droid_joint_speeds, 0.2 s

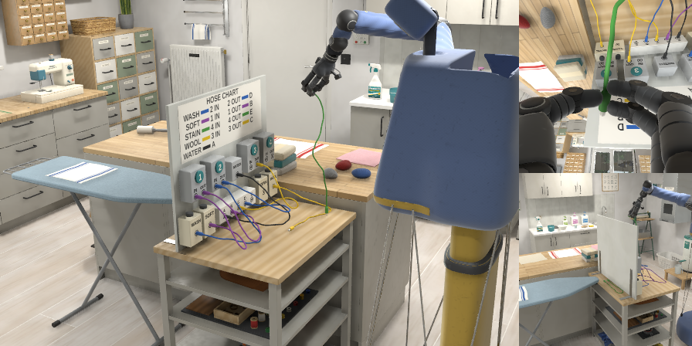R joints 131 72 -111 127 -84 -9 65, 690 -478 575, 52 -11 -85, 21 98 -1, 5, tips 0 -15 159, 15 11 161, -15 13 160. Torso joints 889. Base. Camera -516 1993 1134, 49 -81 -32, -86 -51 -2

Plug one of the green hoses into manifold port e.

[0.00, 0.00, 0.00, 0.00, 0.00, 0.00, 0.00, 1.00, 0.000, 0.000, 0.000, 0.000, 0.000, 0.000, 0.000, 0.000, 0.000, 0.000, 0.000, 0.000, 0.00]
